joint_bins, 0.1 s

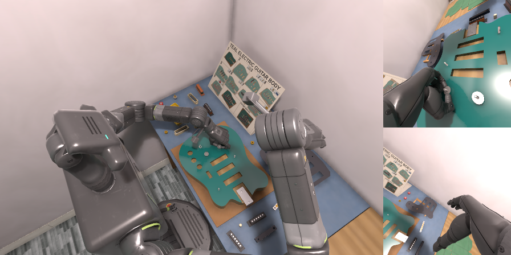R joints 106 39 -57 102 77 -111 55, 447 -181 1339, 0 0 -100, 100 0 0, 96, tips 15 -12 123, 21 106 124, 4 106 125, -13 107 122, -28 104 102. L joints 33 38 -48 103 53 -60 -7, 443 121 869, 0 1 -100, -62 78 1, 7, tips 18 -31 106, 18 -62 108, 7 -43 67, -10 -40 60, -21 -40 54. Torso joints 379. Base. Camera 126 -319 1890, 21 50 -84, 86 -51 -9

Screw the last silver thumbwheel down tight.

128 128 128 128 128 128 128 255 128 128 128 128 128 128 128 128 128 128 128 128 128 128 128 145 127 113 111 164 123 78 0 128 128 128 128 128 128 128 128 127 128 128 128 128 127 127 128 128 128 128
